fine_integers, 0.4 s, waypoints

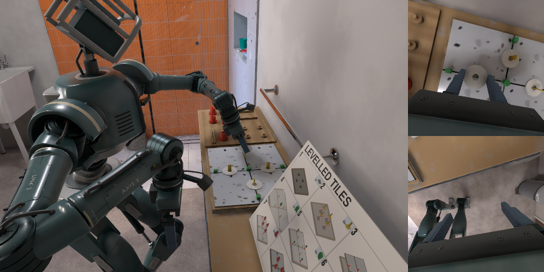R 320 -286 129, -1 0 -100, 16 -99 0, 110. L 478 199 75, 39 8 -92, 20 -98 0, 49. Base. Camera 494 -786 635, -16 87 -46, 99 15 -5
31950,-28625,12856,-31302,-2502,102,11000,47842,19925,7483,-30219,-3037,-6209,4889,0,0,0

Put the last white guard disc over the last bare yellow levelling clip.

31934,-28632,12901,-31167,-2489,179,11000,47483,19604,7246,-30220,-3042,-6212,4295,1,-14,0
